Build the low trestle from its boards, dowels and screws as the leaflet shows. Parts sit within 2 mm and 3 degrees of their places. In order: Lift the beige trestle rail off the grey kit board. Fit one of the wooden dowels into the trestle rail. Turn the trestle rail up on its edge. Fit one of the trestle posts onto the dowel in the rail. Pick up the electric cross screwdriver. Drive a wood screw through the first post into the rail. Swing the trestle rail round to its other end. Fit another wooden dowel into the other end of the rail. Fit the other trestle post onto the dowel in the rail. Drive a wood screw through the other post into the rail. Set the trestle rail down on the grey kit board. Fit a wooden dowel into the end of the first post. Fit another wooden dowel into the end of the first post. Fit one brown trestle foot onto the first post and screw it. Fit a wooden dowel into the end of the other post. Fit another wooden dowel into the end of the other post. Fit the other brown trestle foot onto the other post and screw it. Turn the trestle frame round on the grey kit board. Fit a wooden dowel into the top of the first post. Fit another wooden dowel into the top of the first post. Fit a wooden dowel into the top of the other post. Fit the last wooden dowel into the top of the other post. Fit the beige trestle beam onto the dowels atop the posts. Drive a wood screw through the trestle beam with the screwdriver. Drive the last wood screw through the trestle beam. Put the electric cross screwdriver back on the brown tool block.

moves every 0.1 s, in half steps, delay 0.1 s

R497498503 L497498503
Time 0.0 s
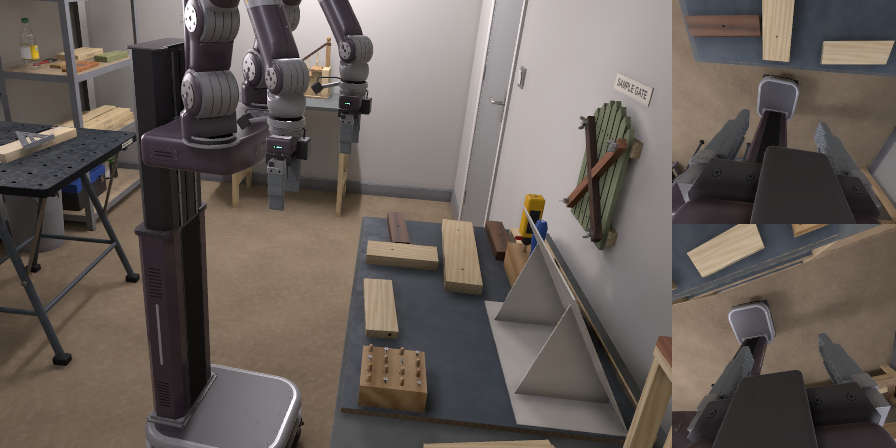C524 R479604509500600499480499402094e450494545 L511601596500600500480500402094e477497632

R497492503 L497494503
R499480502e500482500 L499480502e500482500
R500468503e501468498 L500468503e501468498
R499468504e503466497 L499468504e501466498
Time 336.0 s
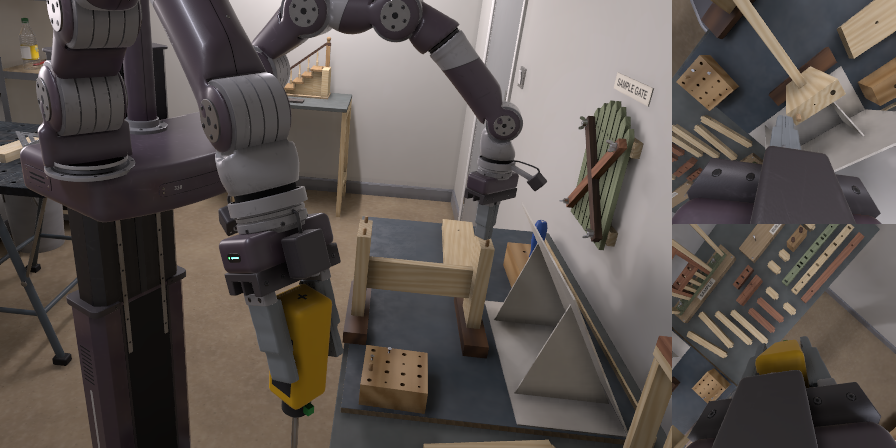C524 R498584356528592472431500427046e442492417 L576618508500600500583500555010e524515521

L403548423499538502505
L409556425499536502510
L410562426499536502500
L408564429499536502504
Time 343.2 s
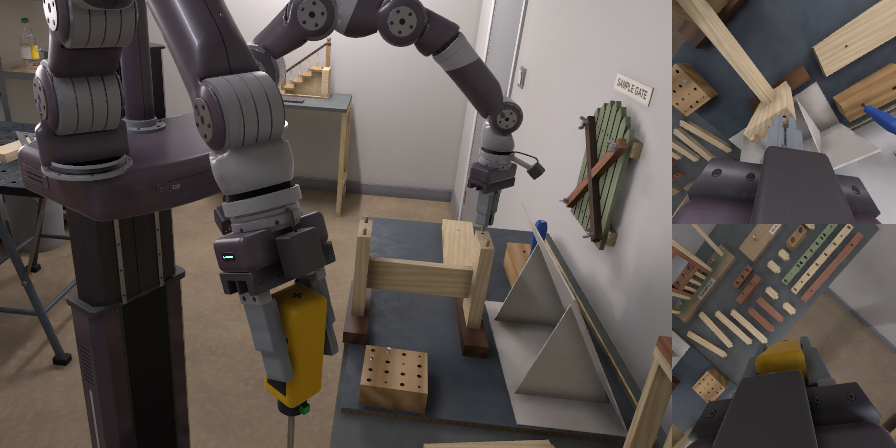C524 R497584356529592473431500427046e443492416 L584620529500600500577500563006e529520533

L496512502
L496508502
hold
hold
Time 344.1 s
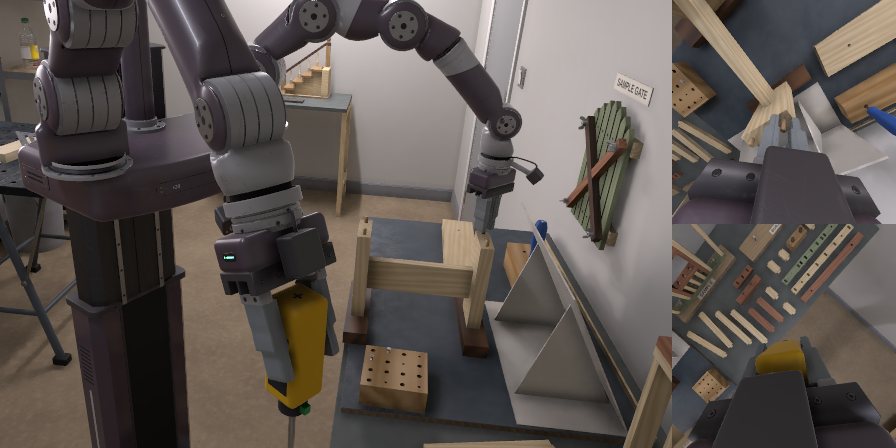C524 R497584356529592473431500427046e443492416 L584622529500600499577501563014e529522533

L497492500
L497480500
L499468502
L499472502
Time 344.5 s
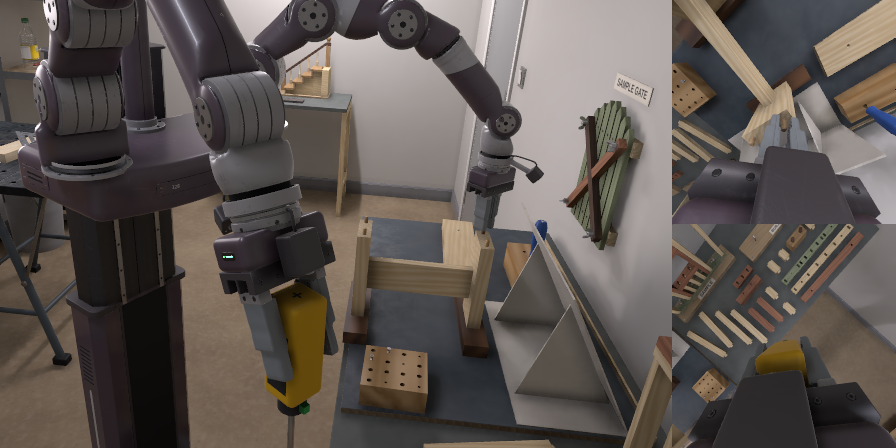C524 R497584356529592473431500427046e442492416 L584620529500600500577500563014e529521533

hold
hold
L497498500500500500486
hold
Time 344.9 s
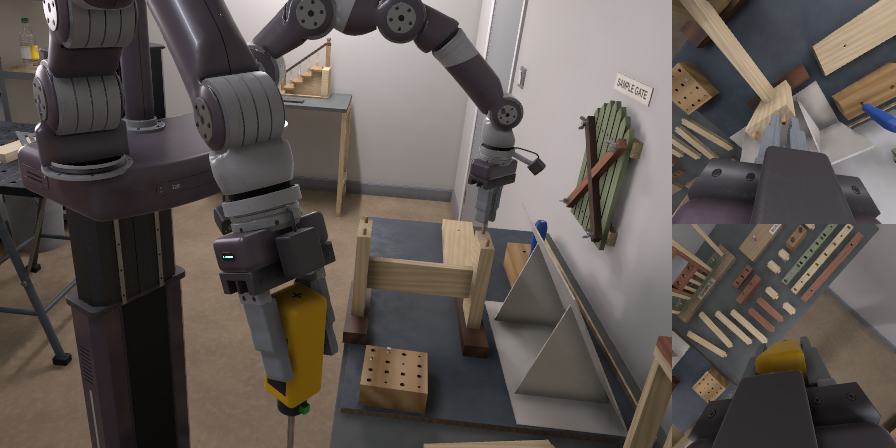C524 R497584356529592473431500427046e443492416 L584617529500600500577500563014e528518533

hold
hold
hold
L499506502
L499514502
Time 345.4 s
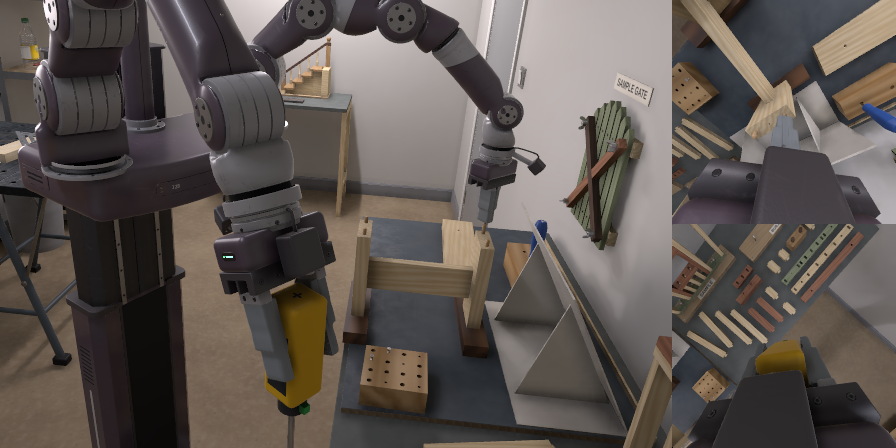C524 R497584356529592473431500427046e443492416 L584617529500600500577500563000e528518533

L497516500
L497518500
L497526500
L497530500
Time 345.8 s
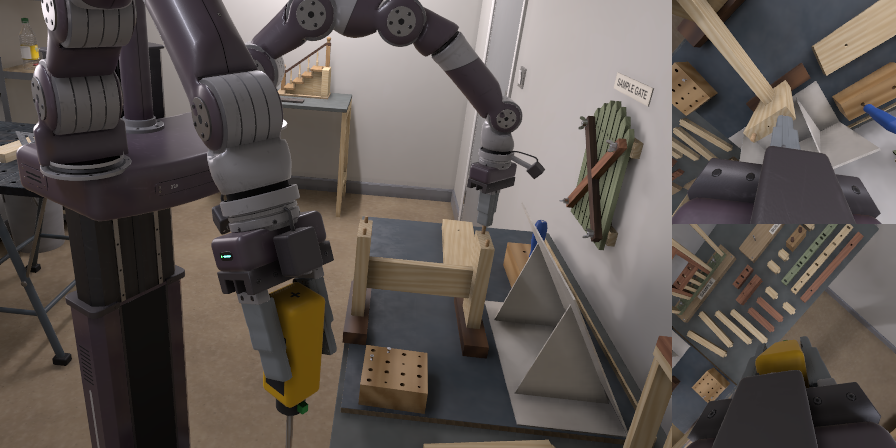C524 R496583356529592473431500427046e443492416 L584619529501600500577500563000e529520533

L496534502
L496536502
L496534502
hold
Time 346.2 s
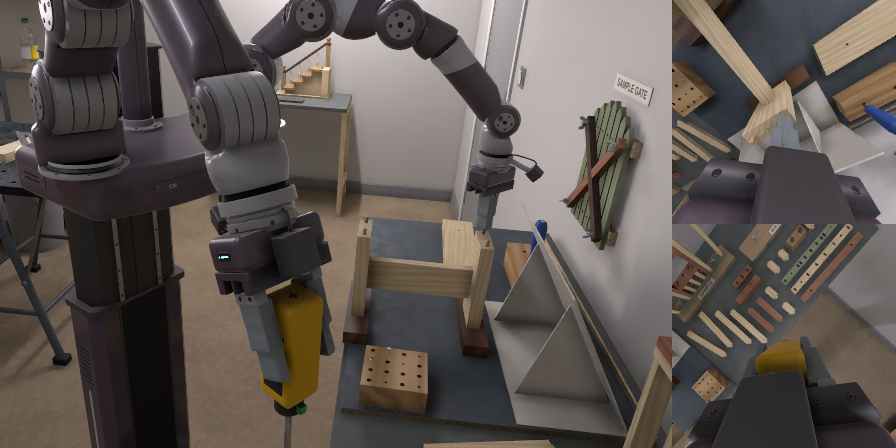C524 R496583356529592473431500427046e443492416 L584621529501600500577499563000e530522533

hold
L496498502
L490470499500504503518
L471452490499524502500
L439454481500546500540
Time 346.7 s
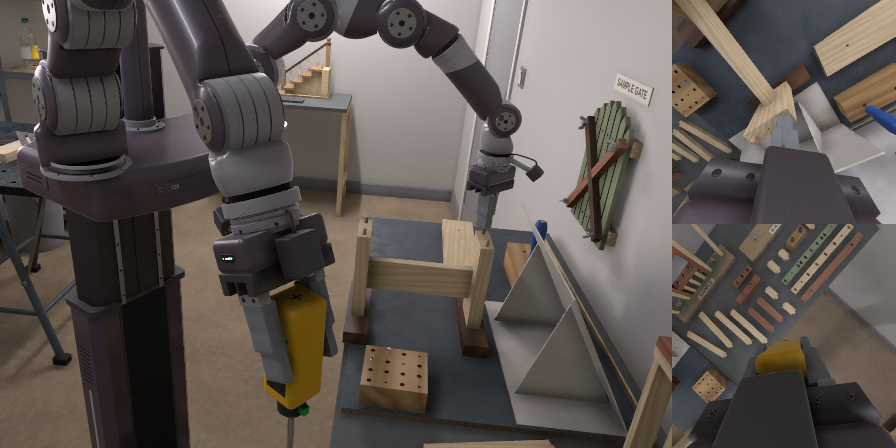C524 R497584356529592473431500427046e443493416 L584619529500600500578500562004e529519532

L415478476500560500533
L409500473500564500540
L412518470500566500500
Re504502498 L416526471500566500513e463490481
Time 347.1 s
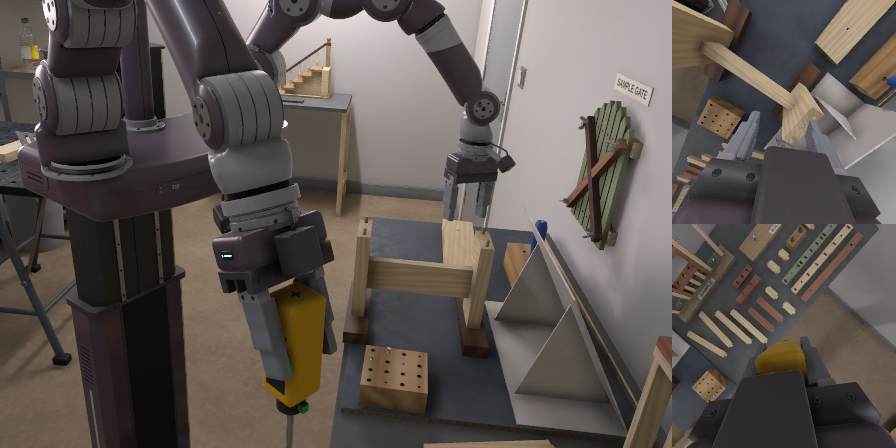C524 R496583356529592473431500427046e442492417 L569614524501600500596499528081e520509530

L419530471500566503500
L419528474500564503500
L426526478499556502500
L438522483498544499500
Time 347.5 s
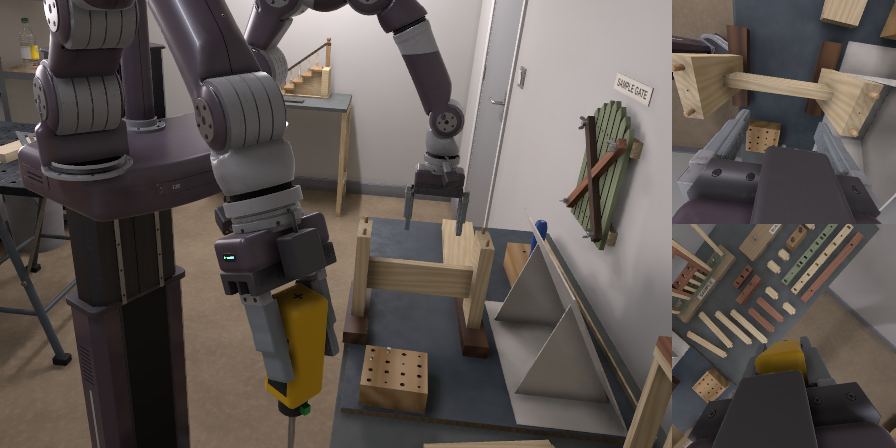C524 R497584356529592473431500427046e443492416 L552620517500600500598500480094e513506526

L464512490500524500500
hold
L499500502499500502500
hold
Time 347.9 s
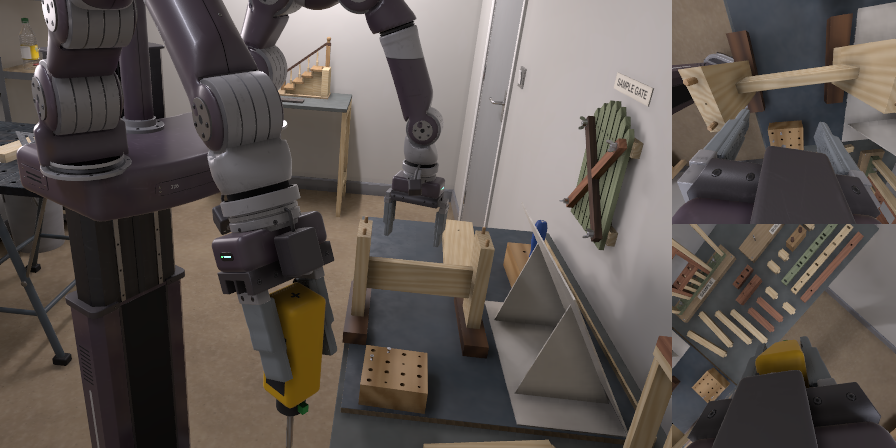C524 R496583356529592473431500427046e443492416 L544623515501600500592500461094e510506523

hold
hold
B500506503
L499498502 B499517509
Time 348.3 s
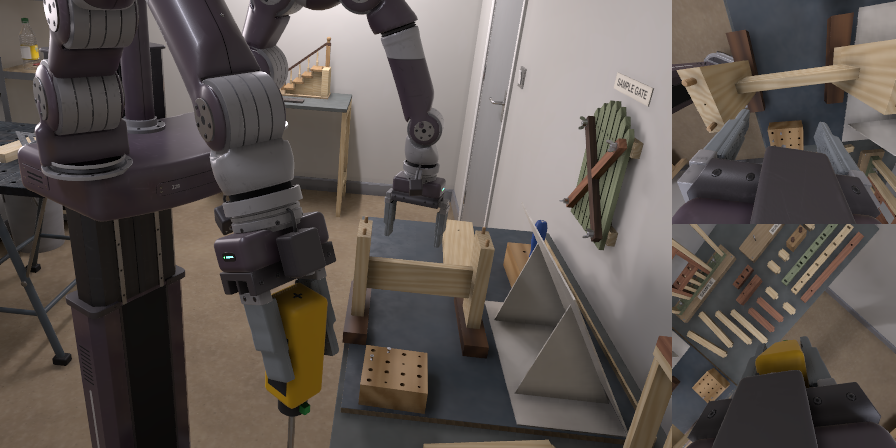C524 R497584356529592473431500427046e443492416 L544624515500600500592500461094e511506524

B497530516
B496541522
B495551526
B494558530
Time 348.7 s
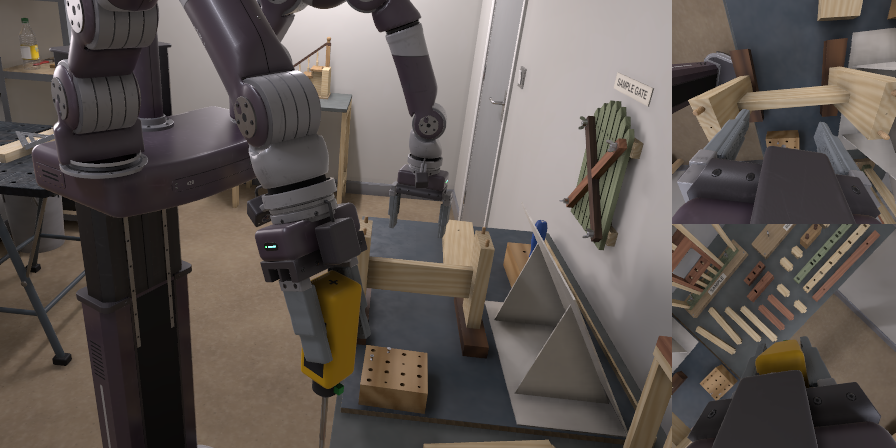C524 R508584367530592474434500425046e452492427 L549623528500600500594500465094e516507537

B493563533
B493564534
B493564533
B493560532
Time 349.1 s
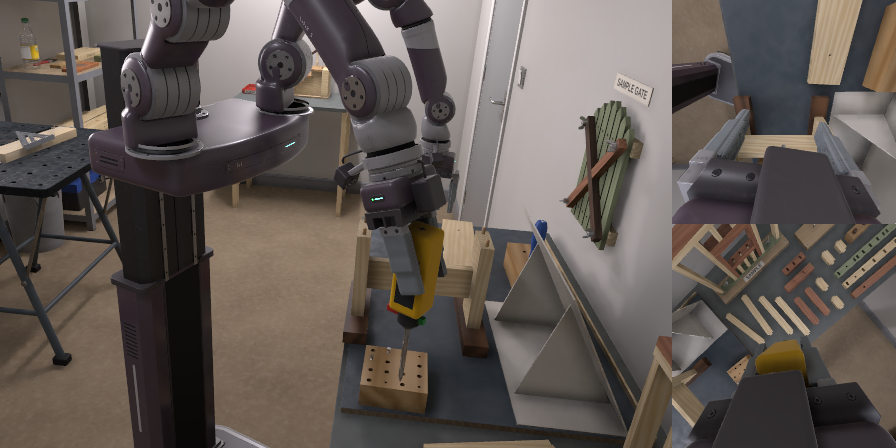C524 R533584401532592477442500419046e471492453 L559624564500600500596500474094e524506569

B494555529
B495547525
B497538520
B498526514
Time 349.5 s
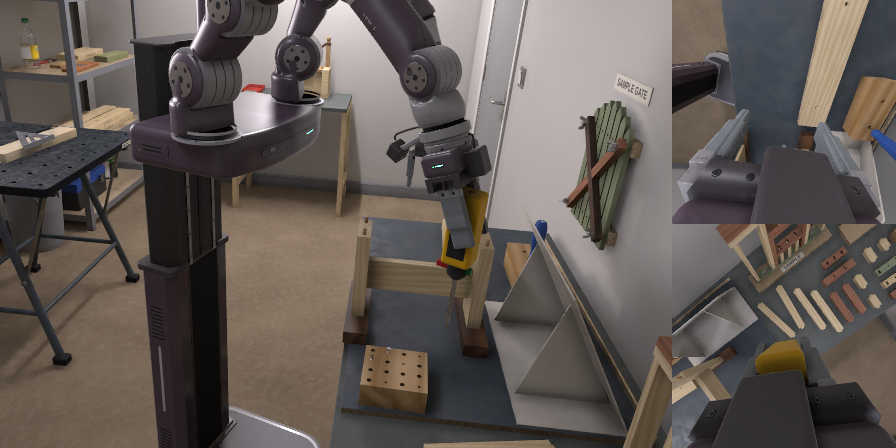C524 R553583432534592479449499414046e487492478 L565624598500600499598500482094e530506598

B499514507
hold
hold
hold
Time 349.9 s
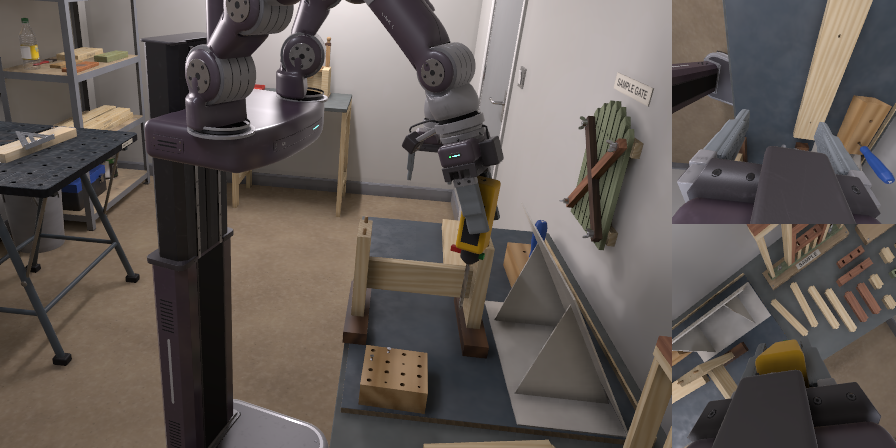C524 R559583442535592480451500413046e491492486 L566624607500600499599500485094e531506607

hold
hold
hold
hold
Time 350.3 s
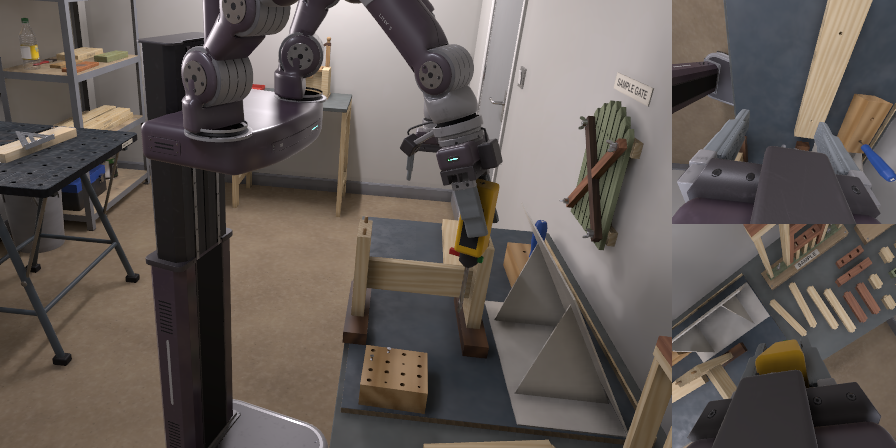C524 R558584441535592481451500413046e491492486 L566623606500600500599500485094e531506607

hold
hold
L518524500
L544552504
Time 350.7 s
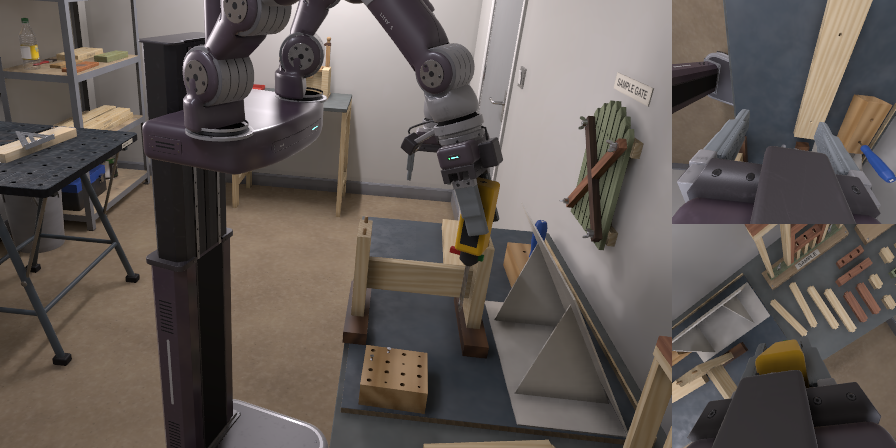C524 R558584441535592480451500413046e491492486 L566624607500600500599500485094e531506607

L566576507
L576586508500498500500
L577592506
L574590507
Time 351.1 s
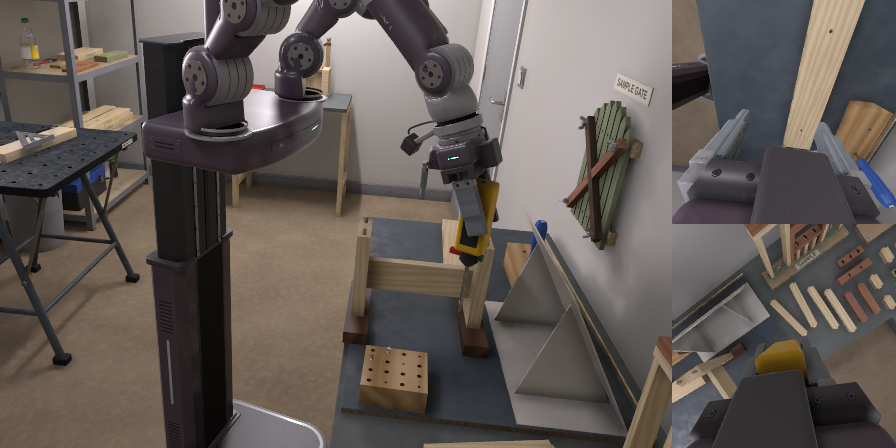C524 R558584441535592480451500413046e491492486 L578638607499600500599501485094e542522608

L567578506
L554562505
L530536502
L509512502
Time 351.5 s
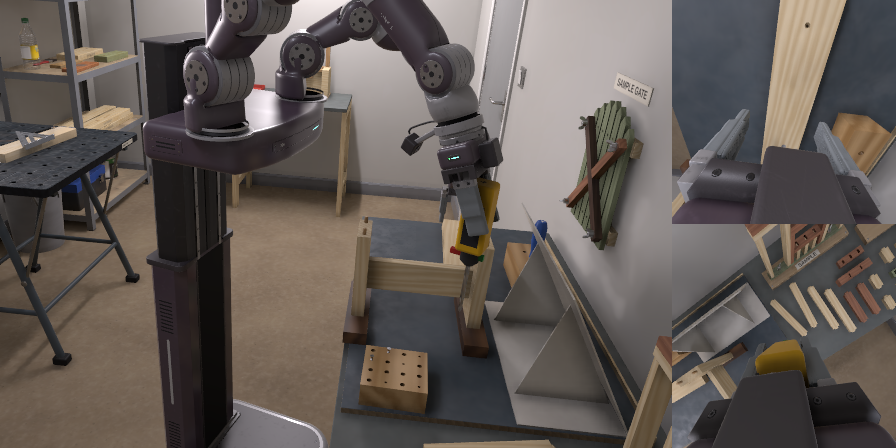C524 R558584441535592480451500413046e491492486 L593655609499600500599501485094e551543608

L499500502500498497500
hold
L497498500
hold
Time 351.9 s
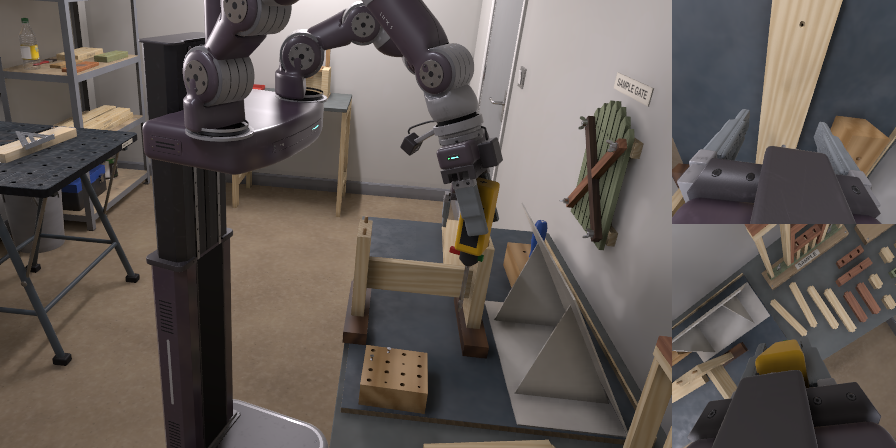C524 R558584441535592480451500413046e491492486 L594656609500600500599500486094e551545608

hold
L499498502
L500498503
hold
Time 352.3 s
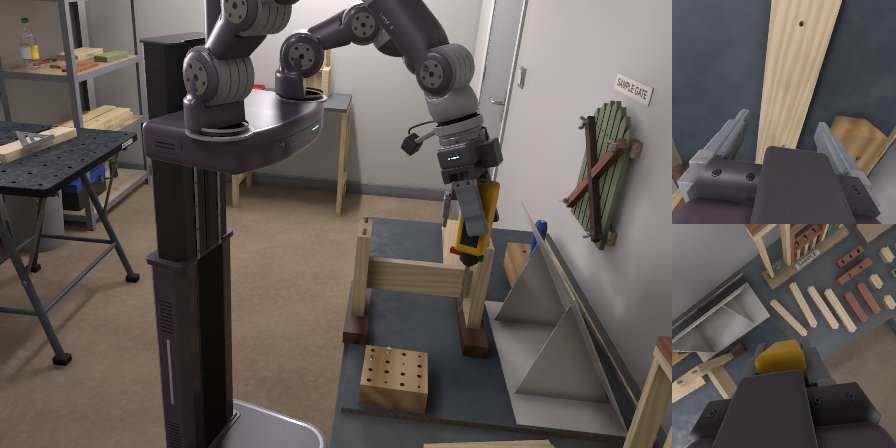C524 R558584441535592480451500413046e491492486 L594656609500600500599500486094e551545608

hold
hold
L497524500
L499552502
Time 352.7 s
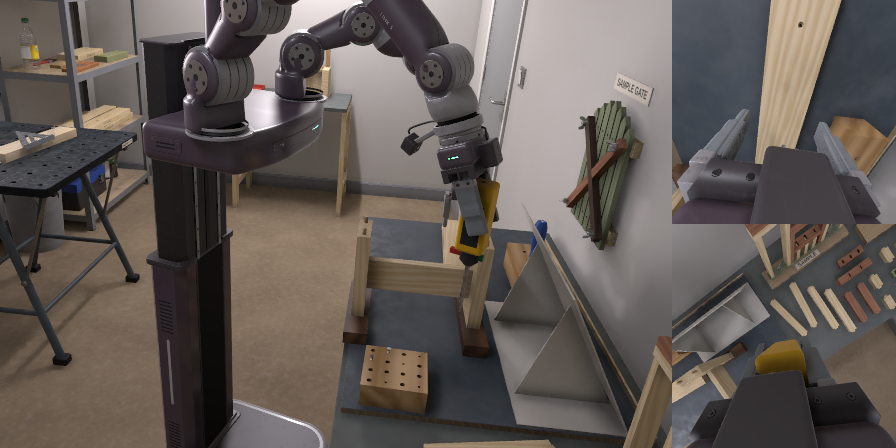C524 R558584441535592480451500413046e491492486 L595657609500600500599500486094e551545608

L499564504
L499560504
L499548502
L497534500
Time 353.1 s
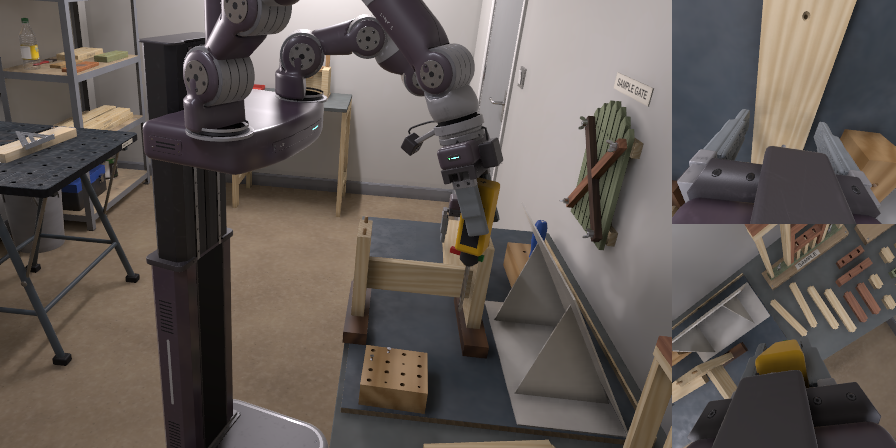C524 R559584441535592480451500413046e491492486 L595670609499600500599501486094e552557609

L499524502
L497524500
L499524502
L497522500
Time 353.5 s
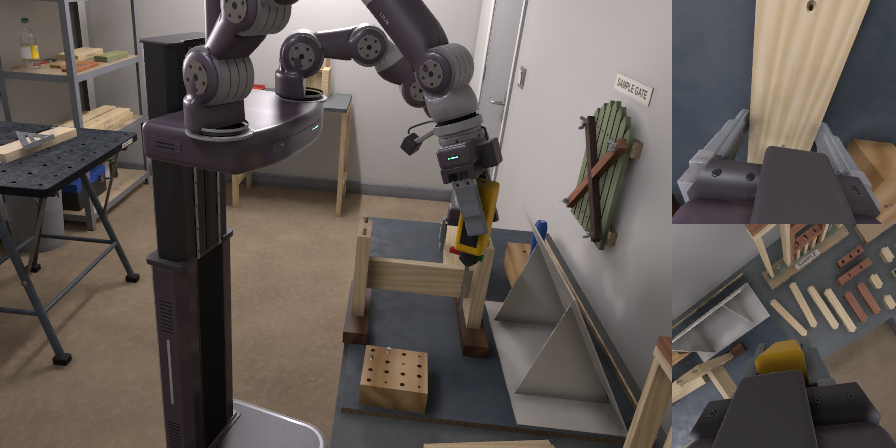C524 R558584441535592480451500413046e491492486 L595676609500600500599500486094e551564609

L497512500
L497504500
hold
L499496502501500498460
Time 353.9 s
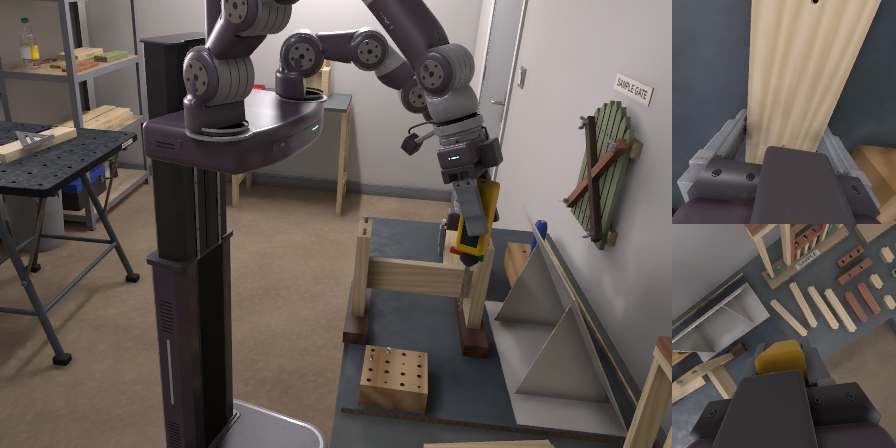C524 R558584441535592480451500413046e491492486 L595679609500600500599500486094e551567609

L499496502501500498460
L497498500500500500460
L497498500500500500490
L497498500500500500490
L497498500500500500490
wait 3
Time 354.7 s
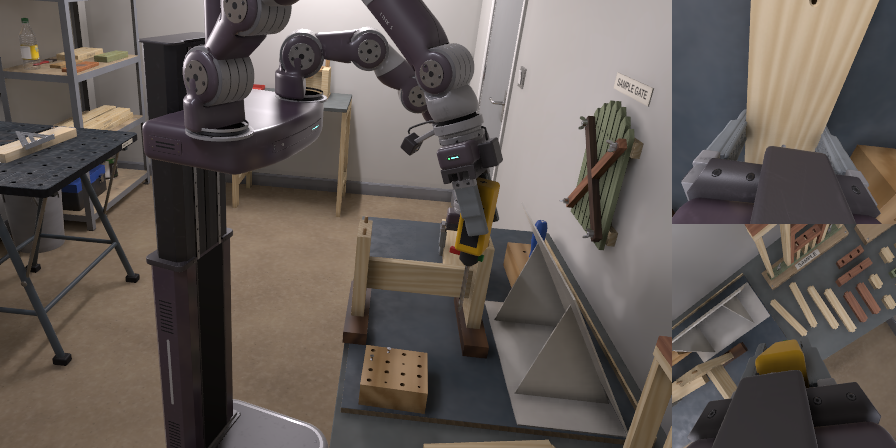C524 R558584441535592480451500413046e491492486 L595679609500600500599500486090e551567609

L500498500
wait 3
L499480502
L499460502
L497440495500504500500
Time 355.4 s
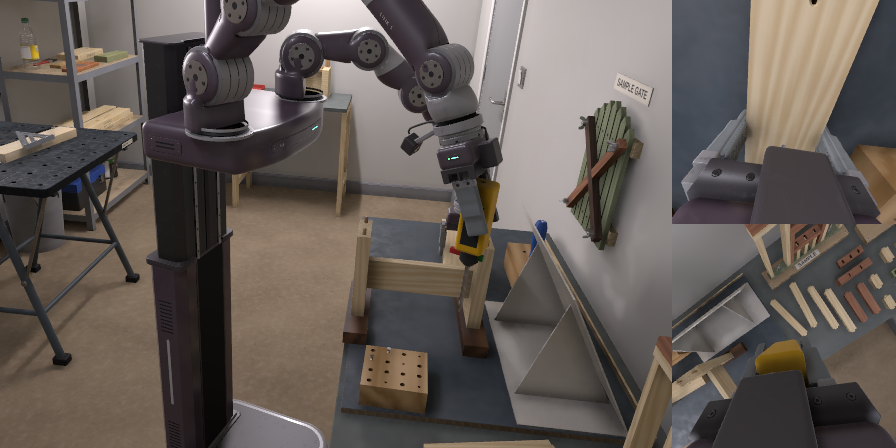C524 R558584441535592480451500413046e491492486 L595678609500600500599500486090e551566608

L489426485500508500500
L479410466500518500500
L470400447500528500500
L463398433500534500500
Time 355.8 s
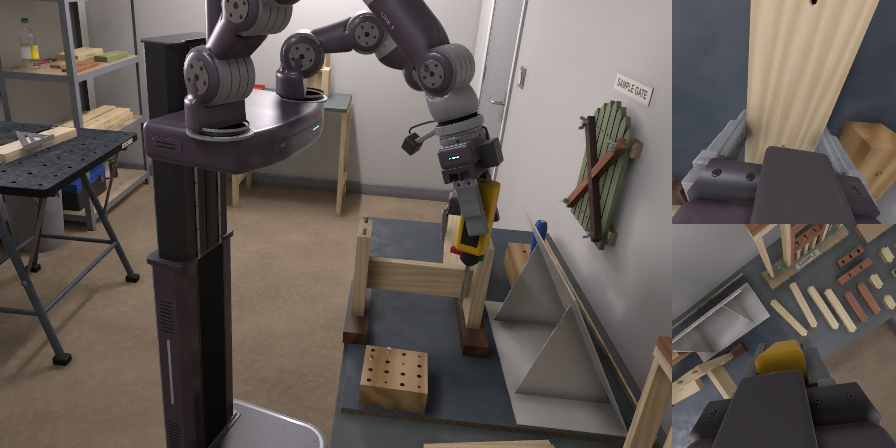C524 R559584441534592480451500413046e491492486 L593664606501600500598499480090e551550606

L460402425499538502500
L458406420500540503500
L457408419500540503500
L455410421499542502500
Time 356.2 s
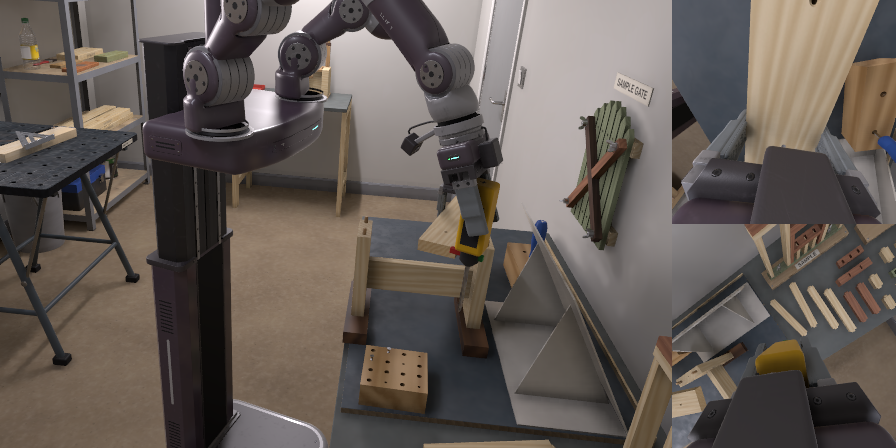C524 R558584441535592480451500413046e491492486 L585644591501600501589499454090e546530597

L454412419499544502500
L455412415499544502500
L452414412499544502500
L452418410500544500500
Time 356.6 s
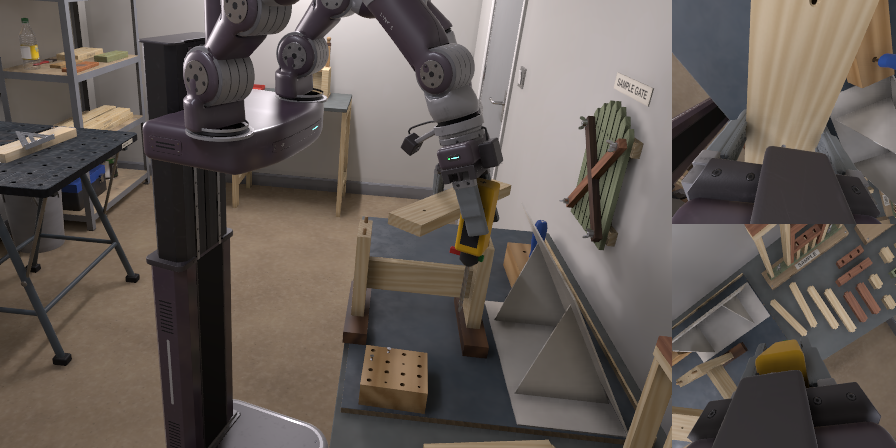C524 R558584441535592480451500413046e491492486 L577626573501600500570500429090e536514587

L452422410500546500500
L449426407499548502500
L449432404499550502500
L447442400499552502500
